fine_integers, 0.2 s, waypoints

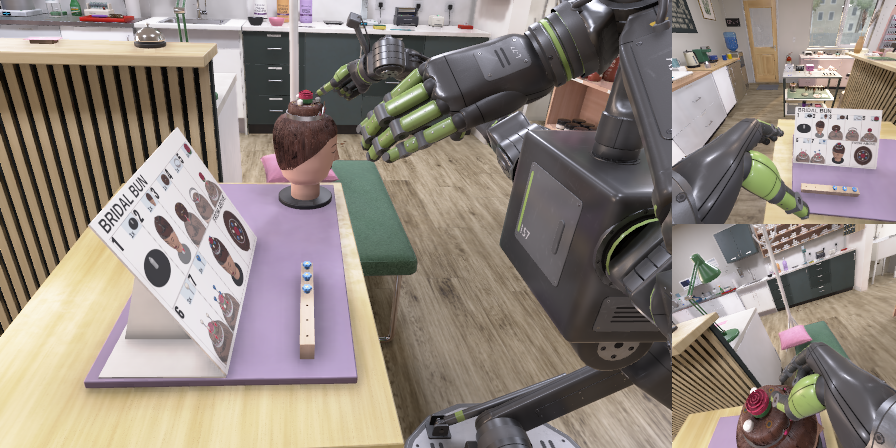R 437 -516 1035, 77 -23 -59, -28 -96 0, 7, tips 18 31 124, 16 63 125, 7 43 74, -10 40 66, -21 39 60. L 356 148 1140, 30 -53 -80, -92 -37 -10, 96, tips 15 12 123, 21 -106 124, 4 -106 125, -13 -107 122, -28 -104 102. Base. Camera 471 631 1285, -6 -88 -47, -100 5 3
43672,-51605,103471,26684,-3863,13466,695,1760,3124,12405,1565,6309,12526,664,4331,7363,-992,4015,6581,-2111,3944,5957,35640,14848,113984,22487,-15735,8399,9600,1502,1198,12309,2111,-10566,12424,397,-10619,12530,-1256,-10690,12154,-2815,-10437,10222,0,0,0

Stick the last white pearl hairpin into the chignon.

43793,-51552,104352,26757,-3852,13296,1126,1160,2725,12405,1477,6484,12526,661,4335,7379,-1003,4070,6500,-2083,3957,5948,35681,14782,113982,22480,-15726,8399,9600,1500,1195,12310,2112,-10563,12425,397,-10616,12531,-1257,-10692,12153,-2816,-10435,10223,3,-3,0
